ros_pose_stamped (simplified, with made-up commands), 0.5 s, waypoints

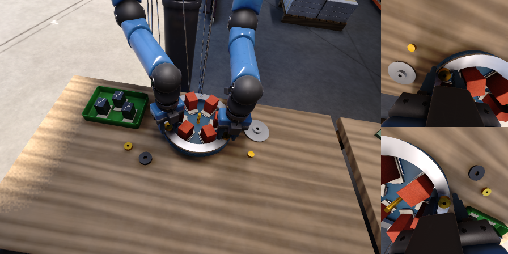R 460 -52 96, 0 0 -100, 48 -88 0, 40. L 495 150 96, 0 0 -100, -6 -100 0, 40. Base. Camera 838 -37 673, -54 9 -83, 4 100 8
right_pose: {position: {x: 0.4598, y: -0.0524, z: 0.0963}, orientation: {x: -0.969, y: -0.248, z: 0.000, w: 0.002}}
right_gripper: {position: 0.0402}
left_pose: {position: {x: 0.4949, y: 0.1496, z: 0.0959}, orientation: {x: -1.000, y: 0.031, z: 0.001, w: 0.001}}
left_gripper: {position: 0.0403}
base: {forward: 0.0000, left: 0.0000, turn_left: 0.000}

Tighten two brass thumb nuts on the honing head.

right_pose: {position: {x: 0.4600, y: -0.0522, z: 0.0962}, orientation: {x: -0.686, y: -0.728, z: -0.001, w: 0.001}}
left_pose: {position: {x: 0.4952, y: 0.1498, z: 0.0964}, orientation: {x: -0.860, y: -0.510, z: 0.002, w: 0.001}}
base: {forward: -0.0001, left: -0.0001, turn_left: 0.000}
